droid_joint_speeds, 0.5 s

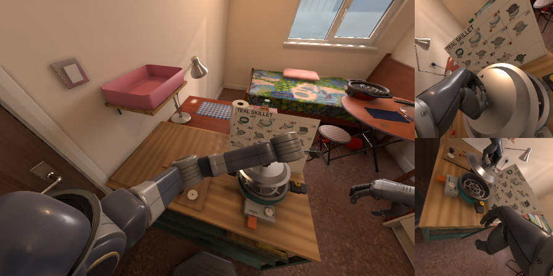R joints 80 64 -60 78 92 -96 -64, 433 -427 192, 0 0 -100, 53 85 1, 39, tips 15 20 124, 24 74 126, 6 74 125, -10 40 66, -21 38 60. L joints -14 62 -53 78 13 -106 70, 512 -96 202, -1 0 -100, -98 -17 1, 0, tips 18 -38 107, 19 -53 109, 6 -46 62, -10 -43 56, -22 -42 50. Torso joints 609. Base. Camera 113 21 674, 69 21 -69, 30 -96 0

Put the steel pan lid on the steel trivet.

[0.00, 0.00, 0.00, 0.00, 0.00, 0.00, 0.00, 0.59, 0.000, 0.000, 0.000, 0.000, 0.000, 0.000, 0.000, 0.000, 0.000, 0.000, 0.000, 0.000, 0.000, 0.000, 0.000, -0.14, -0.11, -0.05, -0.27, -0.09, 0.27, 0.12, 1.00, 0.000, 0.000, 0.000, 0.000, 0.000, 0.000, 0.000, 0.000, 0.000, 0.000, 0.000, 0.000, 0.000, 0.000, 0.000, -0.001, 0.000, 0.000, 0.000]
